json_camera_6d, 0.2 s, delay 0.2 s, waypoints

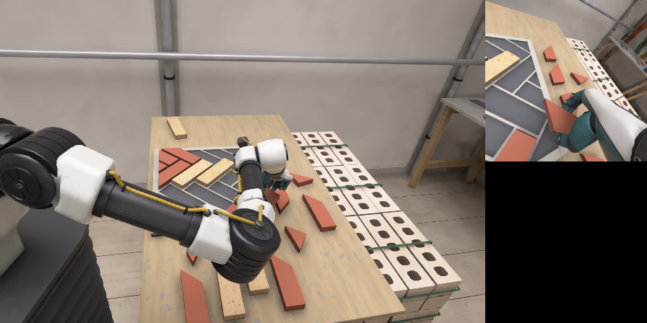R 73 95 993, -26 80 55, 56 -34 76, 44, tips 15 17 124, 23 76 125, 6 76 125, -10 43 56, -22 41 51. Base. Camera 1616, 8 -82 -57
{"arm": {"position": [0.073, 0.095, 0.993], "rotation": [-0.786, -0.501, 0.362, 0.563, -0.336, 0.755], "gripper": 0.044, "thumb": [0.015, 0.017, 0.124], "index": [0.023, 0.076, 0.125], "middle": [0.006, 0.076, 0.125], "ring": [-0.010, 0.043, 0.056], "little": [-0.022, 0.041, 0.051]}, "base": [0.000, 0.000, 0.000]}

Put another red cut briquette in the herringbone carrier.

{"arm": {"position": [0.038, 0.093, 0.991], "rotation": [-0.926, -0.354, 0.130, 0.281, -0.418, 0.864], "gripper": 0.029, "thumb": [0.018, 0.052, 0.114], "index": [0.022, 0.058, 0.121], "middle": [0.006, 0.059, 0.120], "ring": [-0.010, 0.044, 0.056], "little": [-0.021, 0.041, 0.052]}, "base": [0.000, 0.000, 0.000]}
